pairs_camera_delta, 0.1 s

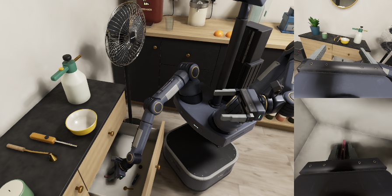R -228 473 1131, -70 60 38, -13 -64 76, 32. L 257 22 643, -99 1 11, 7 -68 73, 110. Camera 1110, 0 -77 -64

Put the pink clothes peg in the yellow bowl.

R: position x=-1 y=+1 z=+1 rotation rx=+0.1 ry=-0.3 rz=-0.3 | L: rotation rx=-0.1 ry=+0.0 rz=+0.0
